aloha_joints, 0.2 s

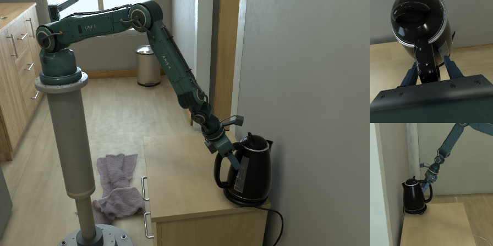R joints 36 70 83 -20 2 143, 544 -275 156, 51 6 -86, 10 -99 0, 60. Camera 232 -1162 793, 15 87 -48, 99 -17 1
[0.627, 1.223, 1.456, -0.353, 0.041, 2.503, 0.54]

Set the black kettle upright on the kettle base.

[0.646, 1.181, 1.524, -0.363, 0.016, 2.477, 0.54]
